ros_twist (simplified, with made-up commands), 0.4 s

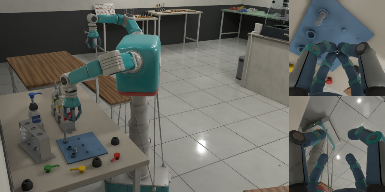R 399 -423 297, -1 0 -100, -93 -36 1, 49, tips 0 -31 123, 31 0 123, 0 31 123, -31 0 123. L 297 459 136, 0 1 -100, 44 -90 -1, 7, tips 0 11 123, 10 0 122, 0 -9 122, -10 0 122. Base. Camera -155 1731 825, 7 -92 -39, -100 -8 2

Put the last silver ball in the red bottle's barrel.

right_twist: {linear: {x: 0.000, y: 0.000, z: 0.000}, angular: {x: 0.00, y: 0.00, z: 0.00}}
right_gripper: {position: 0.049}
right_thumb: {thumb_x: 0.000, thumb_y: 0.000, thumb_z: 0.000}
right_index: {index_x: 0.000, index_y: 0.000, index_z: 0.000}
right_middle: {middle_x: 0.000, middle_y: 0.000, middle_z: 0.000}
right_ring: {ring_x: 0.000, ring_y: 0.000, ring_z: 0.000}
left_twist: {linear: {x: 0.110, y: -0.170, z: 0.114}, angular: {x: -0.01, y: -0.01, z: 0.00}}
left_gripper: {position: 0.000}
left_thumb: {thumb_x: 0.000, thumb_y: 0.000, thumb_z: 0.000}
left_index: {index_x: 0.000, index_y: 0.000, index_z: 0.000}
left_middle: {middle_x: 0.000, middle_y: 0.000, middle_z: 0.000}
left_ring: {ring_x: 0.000, ring_y: 0.000, ring_z: 0.000}
cmd_vel: {linear: {x: 0.000, y: 0.000}, angular: {z: 0.000}}
